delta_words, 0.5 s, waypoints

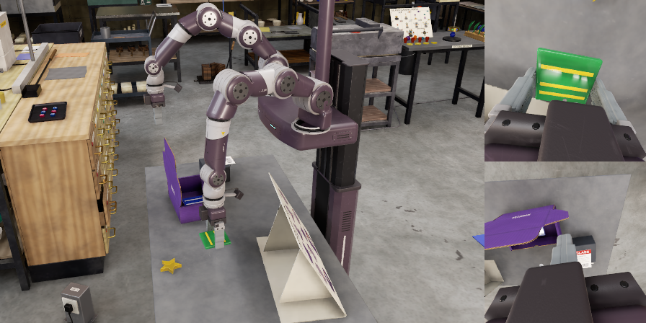R -337 708 1769, 0 100 0, -34 0 94, 0. L -94 910 1275, 0 100 -1, -33 1 94, 85. Base. Camera 1026, 0 45 89, 100 1 0

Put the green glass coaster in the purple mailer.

R away 1 L left 35 up 1 away 202 tipaway 0 close 10 B500500500
